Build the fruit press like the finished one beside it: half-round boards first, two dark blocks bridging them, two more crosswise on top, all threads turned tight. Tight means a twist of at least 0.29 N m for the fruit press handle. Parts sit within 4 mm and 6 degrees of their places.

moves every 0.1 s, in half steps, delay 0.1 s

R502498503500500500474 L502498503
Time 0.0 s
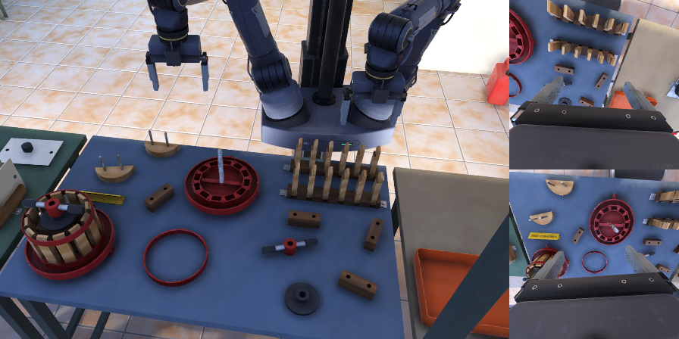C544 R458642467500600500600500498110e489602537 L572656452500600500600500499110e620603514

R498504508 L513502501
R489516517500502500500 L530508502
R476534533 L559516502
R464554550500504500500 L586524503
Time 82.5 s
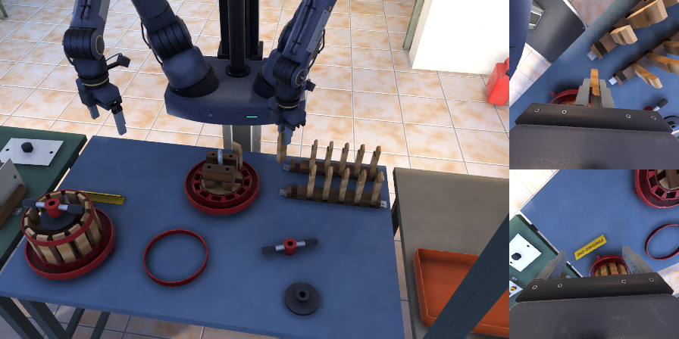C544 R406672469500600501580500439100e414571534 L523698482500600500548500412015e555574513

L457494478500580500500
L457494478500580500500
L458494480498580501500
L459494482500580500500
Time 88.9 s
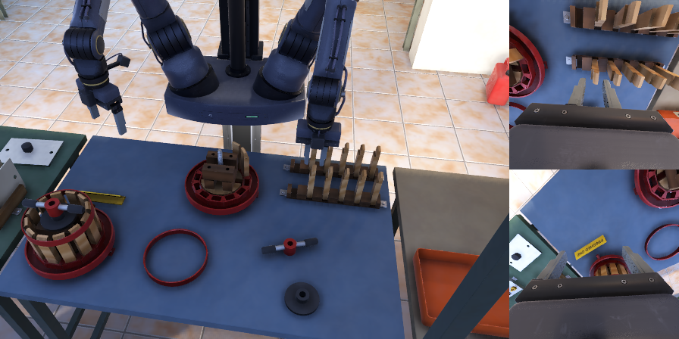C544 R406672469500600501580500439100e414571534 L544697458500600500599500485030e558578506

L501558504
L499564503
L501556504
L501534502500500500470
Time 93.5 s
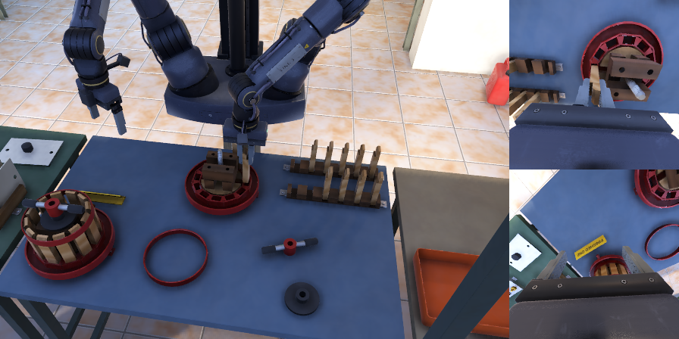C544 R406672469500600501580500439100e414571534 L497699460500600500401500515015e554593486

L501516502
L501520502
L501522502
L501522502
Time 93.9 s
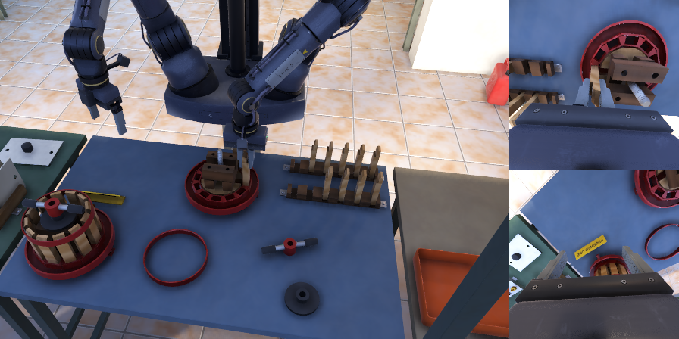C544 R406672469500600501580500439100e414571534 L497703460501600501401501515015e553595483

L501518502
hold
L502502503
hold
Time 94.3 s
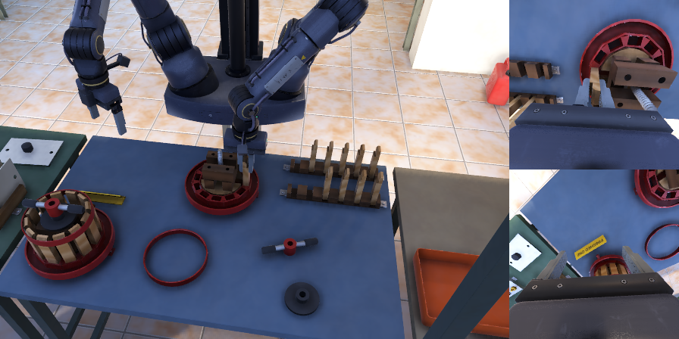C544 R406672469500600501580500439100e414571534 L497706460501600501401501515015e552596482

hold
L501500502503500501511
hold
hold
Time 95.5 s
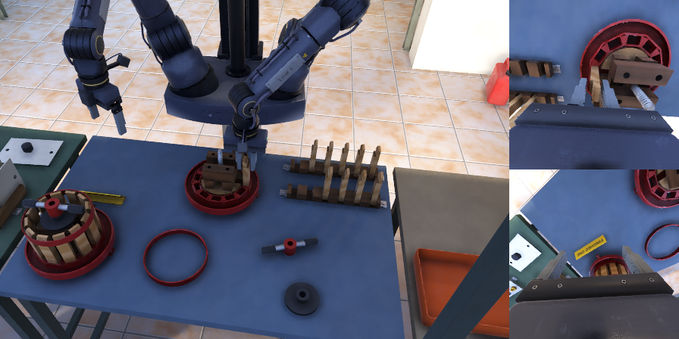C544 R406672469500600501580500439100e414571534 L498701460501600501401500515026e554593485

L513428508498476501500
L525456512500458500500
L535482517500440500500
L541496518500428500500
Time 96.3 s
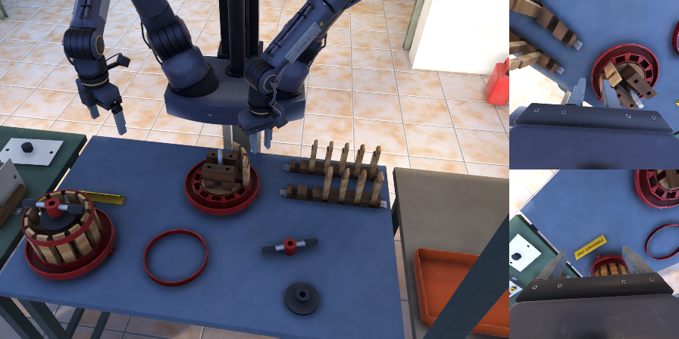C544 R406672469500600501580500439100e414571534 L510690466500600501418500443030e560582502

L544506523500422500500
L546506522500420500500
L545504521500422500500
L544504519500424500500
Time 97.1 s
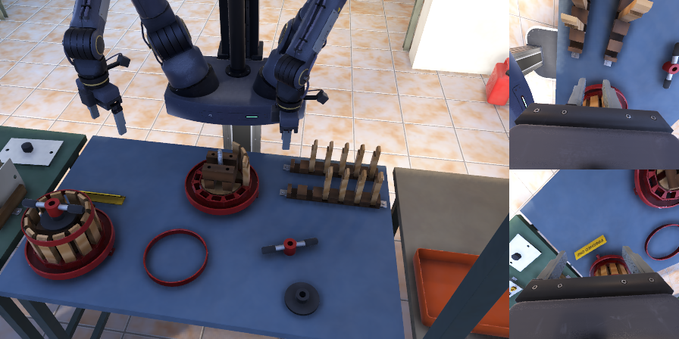C544 R406672469500600501580500439100e414571534 L528692474499600500515500401030e562575515

L543504522502424499500
L543504522502424499500
L543504522500422500500
L543504522500422500500
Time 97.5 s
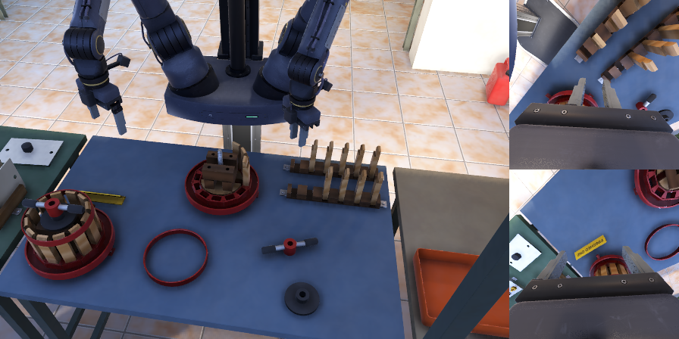C544 R406672469500600501580500439100e414571534 L536693478500600500564500423030e563574521

L543504522500424500500
L541504518500428500500
L535504517500438500500
L528504513502452499500
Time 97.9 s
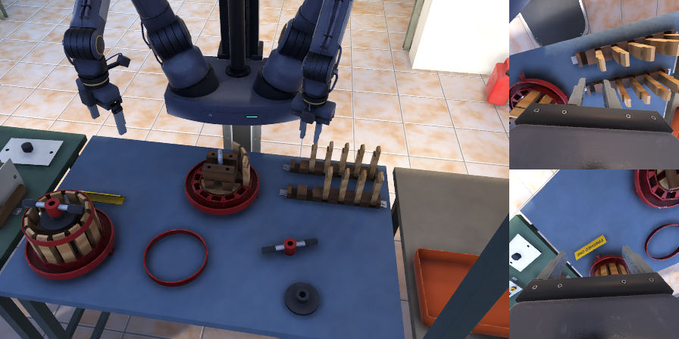C544 R406672469500600501580500439100e414571534 L545694482499600500594501466030e564573525

L518508509502470499500
L509510506499486498500
L502508503499496498500
hold
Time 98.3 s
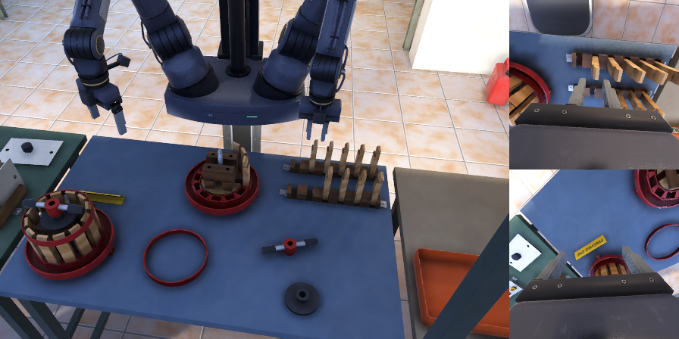C544 R406672469500600501580500439100e414571534 L548696483500600500599500485030e564573525

hold
hold
L499516503
L502536503
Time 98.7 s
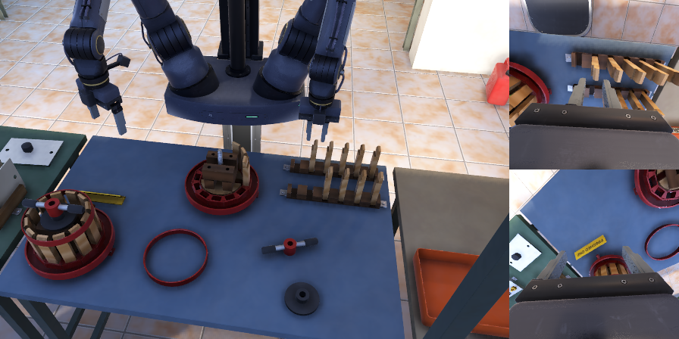C544 R406672469500600501580500439100e414571534 L548697483500600500599500485030e564573523

L502558503
L501564502
L499556503
L499536503498500501470
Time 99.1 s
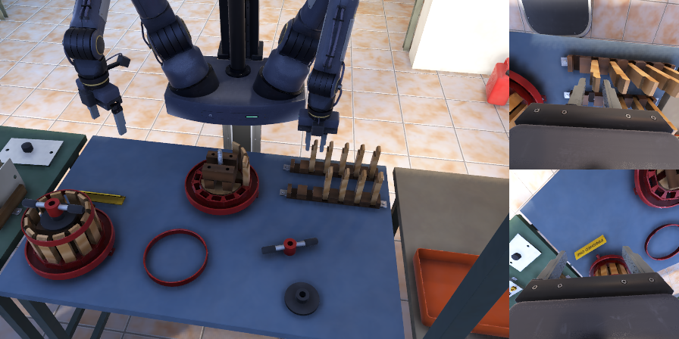C544 R406672469500600501580501439100e414571534 L548709483500600500599500485030e561578509

L501516502
L501506502500500500500
hold
hold
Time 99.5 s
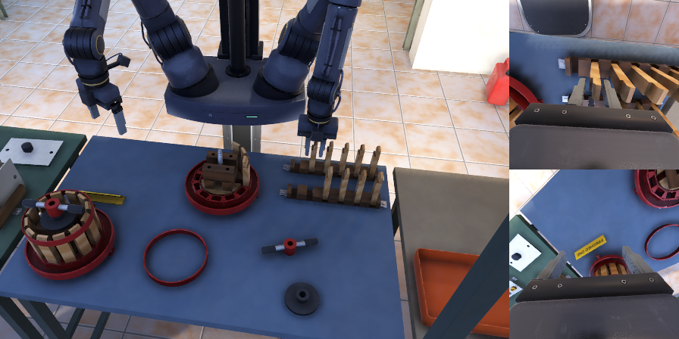C544 R406672469500600501580500439100e414571534 L548712483500600500599500485021e560579506

hold
hold
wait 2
L499484503
L498464501500504500500
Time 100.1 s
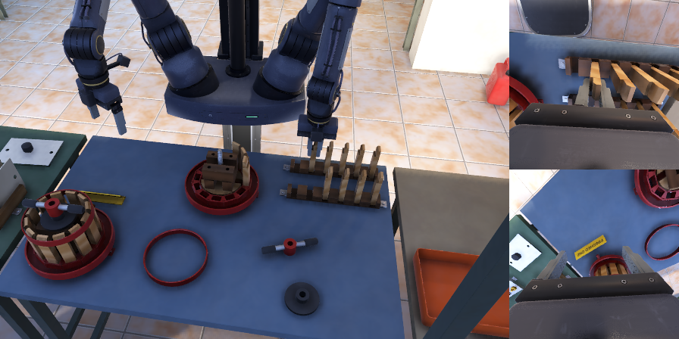C544 R406672469500600501580500439100e414571534 L548712483500600500599500485015e561579507

L492440498500516500500
L483428492500532500500
L474436486500552500500
L466454482500570500500
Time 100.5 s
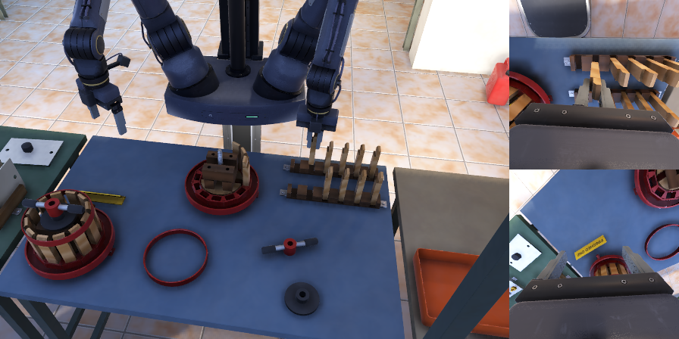C544 R406672469500600501580500439100e414571534 L546699482500600500595500470015e564574520

L460466479501578502500
L460472479501578502500
L460472479500580500500
L461474481500578500500
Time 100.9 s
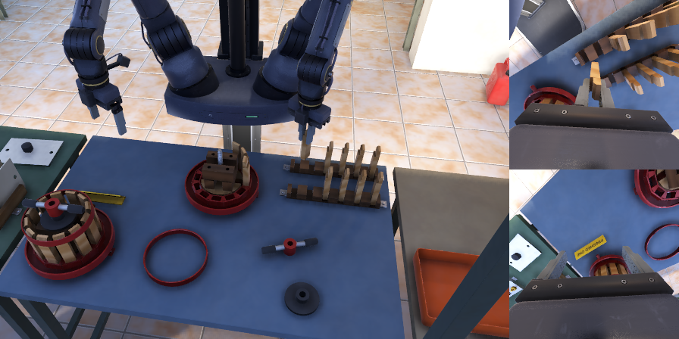C544 R406672469500600501580501439100e414571534 L538693477500600501566500425015e564574520

L460472479498580501500
L461474481498578501500
L461472481500580500500
L462472479500578500500
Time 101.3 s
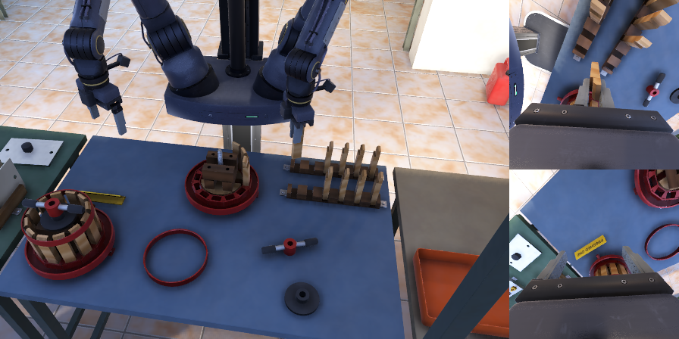C544 R406672469500600501580500439100e414571534 L530687473500600500516500401015e564575518

L460472479500580500500
L461472481498578501500
L461472481500580500500
L462472479500580500500
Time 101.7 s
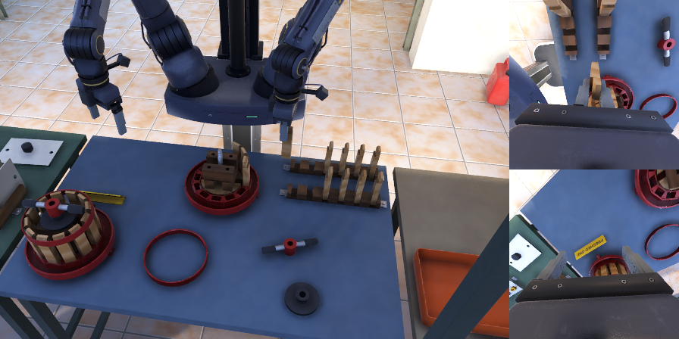C544 R406672469500600501580500439100e414571534 L522682468500600500461500408015e563576515

L461474478500578500500
L460472479498580501500
L461472481498578501500
L461472481500580500500
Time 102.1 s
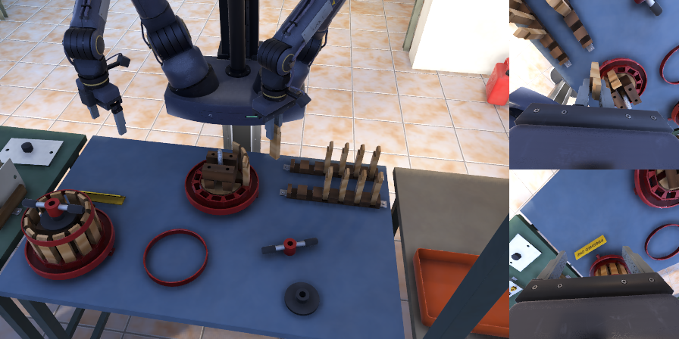C544 R406672469500600501580500439100e414571534 L513676464500600500418500443015e562578510

L462474479500578500500
L461474481500578500500
L461472481499578503500
L460474479500580500500
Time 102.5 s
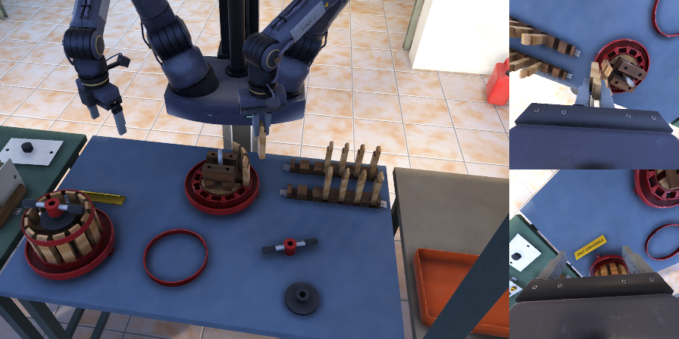C544 R406672469500600501580500439100e414571534 L505671459500600500400500495015e561581504

L462486479500580500500
L463504481500576500500
L470534484498562501500
L476562489498548501500
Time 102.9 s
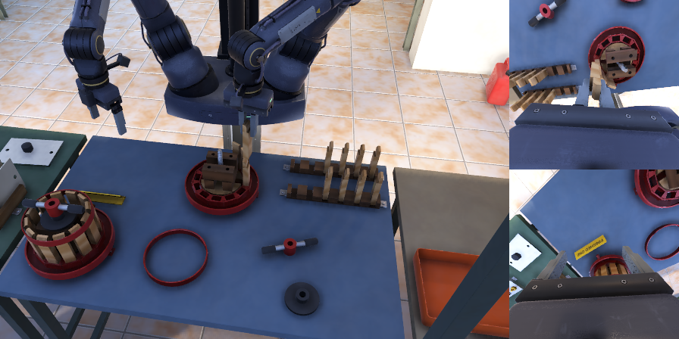C544 R406672469500600501580500439100e414571534 L498670455500600500412500548015e559586495

L488582496500528500500
L494588499500512500500
L498586501
L499580503
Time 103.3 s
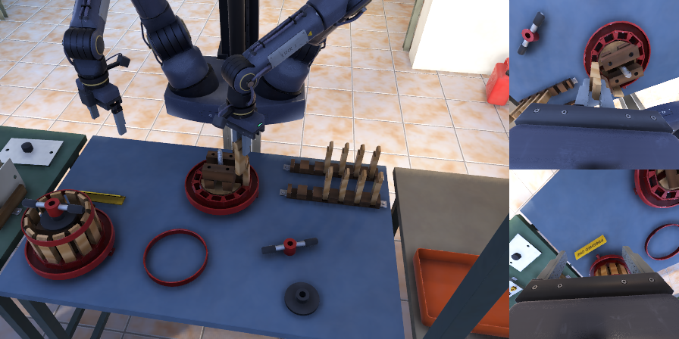C544 R406672469500600501580500439100e414571534 L495687453500600500422500563015e556593486

L502560503
L502538503
L501516502
L501504502
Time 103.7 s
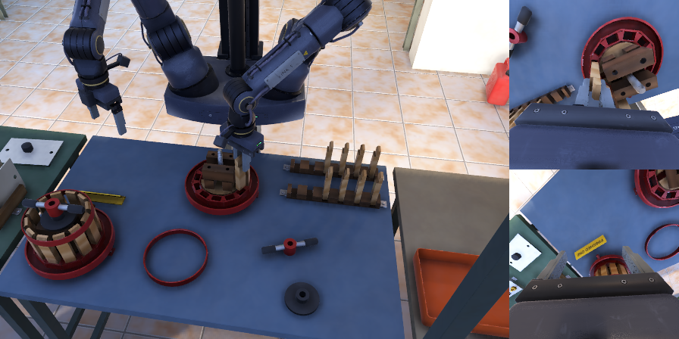C544 R406672469500600501580500439100e414571534 L495698453500600500422500562015e554597482

hold
hold
hold
L500502500502500499500
L500508500
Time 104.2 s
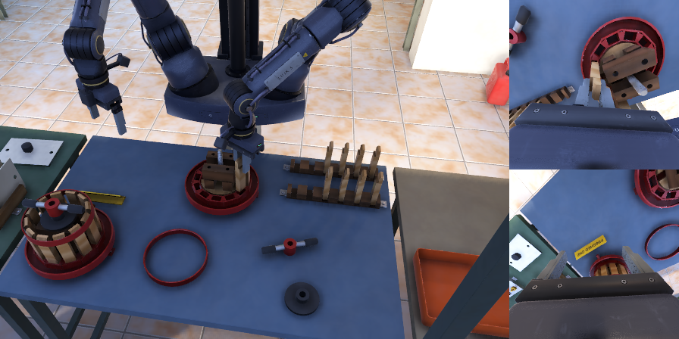C544 R406672469500600501580500439100e414571534 L495698453500600500422500562015e554597482

L500512500
L501514502
L501520502
L501522502
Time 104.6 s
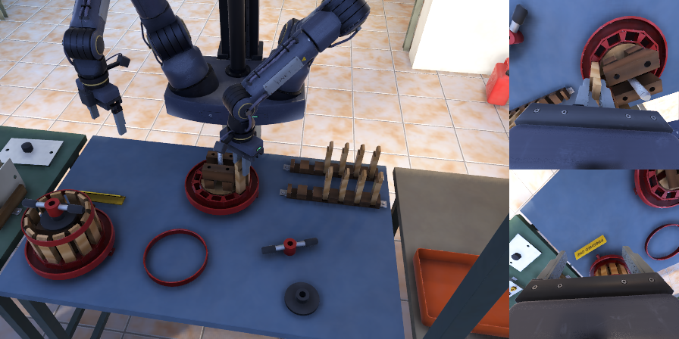C544 R406672469500600501580500439100e414571534 L495702453501600501422500562015e553599480

L501522502
L501516502
L501510502
hold
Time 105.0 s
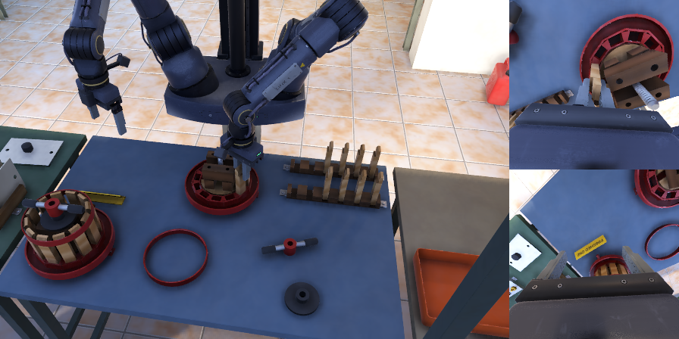C544 R406672469500600501580500439100e414571534 L495705453501600501422500562015e552601479

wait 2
L501498502500500500510
L501498502500500500504
L501490502
L501472502
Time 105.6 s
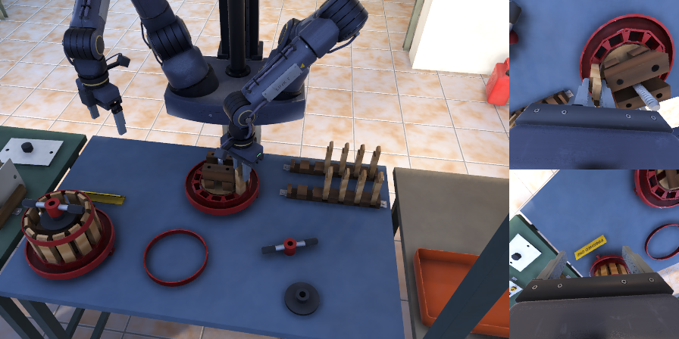C544 R406672469500600501580500439100e414571534 L495705453501600501422500562025e552600479

L501446502500498500500
L504420502500496500500
L512422504500482500505
L524444503500460500500
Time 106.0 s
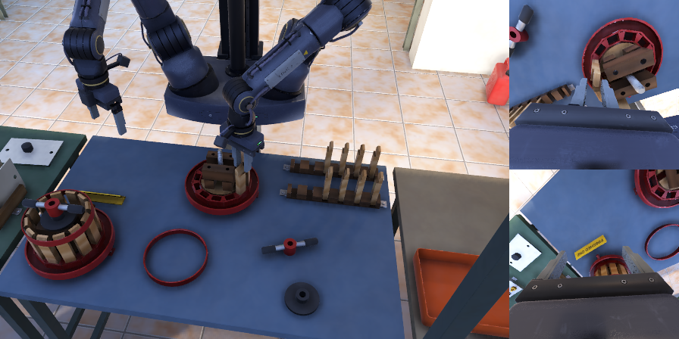C544 R406672469500600501580500439100e414571534 L496692453501600501419500558019e555594485

L537476504500440500500
L544494504500426500500
L547502505500420500500
L549504506500418500500
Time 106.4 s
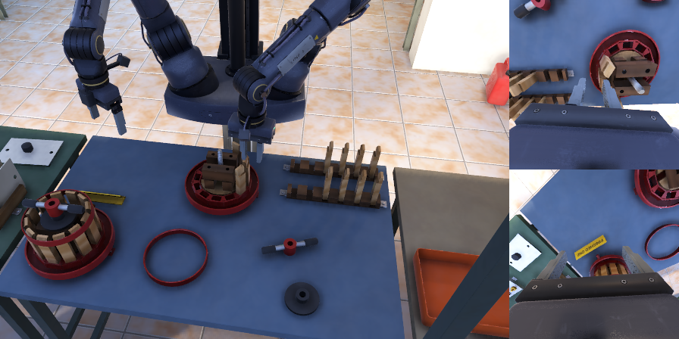C544 R406672469500600501580500439100e414571534 L504689454500600501401500513030e558589492

L548504507500418500500
L548504507500418500500
L548504504500418500500
L548506504500418500500
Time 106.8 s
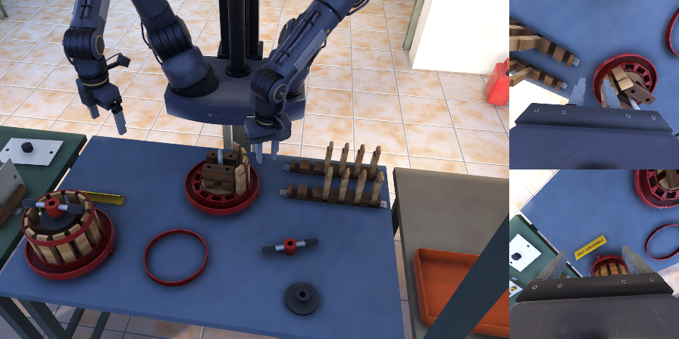C544 R406672469500600501580500439100e414571534 L515690454499600501413500450030e560585497

L549504506499418498500
L548504507500418500500
L547504505500418500500
L547504505500420500500
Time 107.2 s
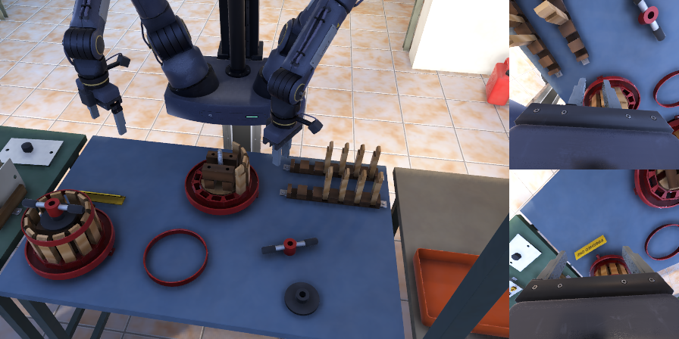C544 R406672469500600501580500439100e414571534 L524691455499600500449500414030e561582502

L547504505500420500500
L547504505502418499500
L547504505502418499500
L547504505499418498500
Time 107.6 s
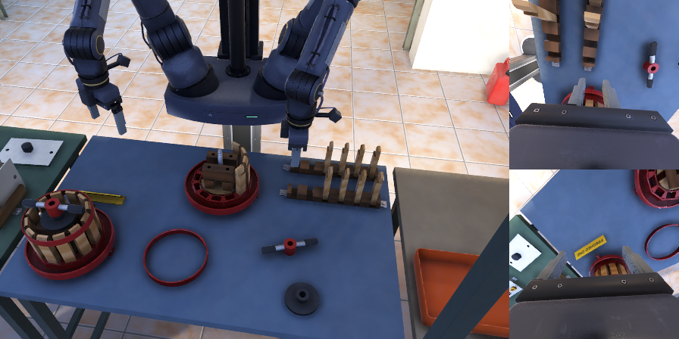C544 R406672469500600501580500439100e414571534 L533692456499600500505501400030e562580505

L549504506499418498500
L548504507500420500500
L549504506500418500500
L549504506500418500500
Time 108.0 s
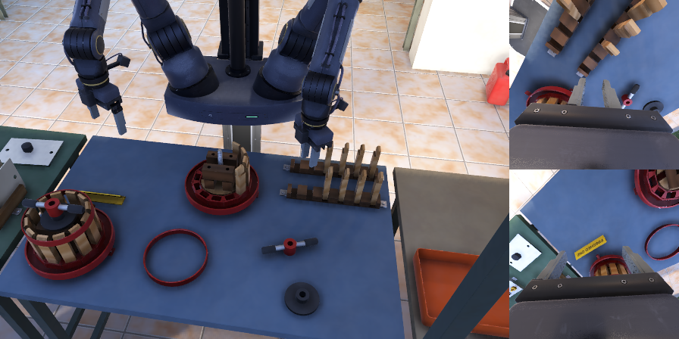C544 R406672469500600501580500439100e414571534 L543693457499600500559500419030e562579508

L547504505500418500500
L547504505502418499500
L542504506502426499500
L537502504500436500500
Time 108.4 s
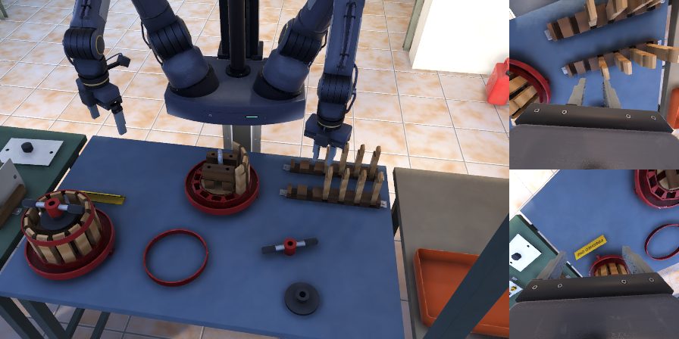C544 R406672469500600501580500439100e414571534 L552695457500600500593500463030e562578509

L527504504499454498500
L516508502499476498500
L507510503500490500500
hold
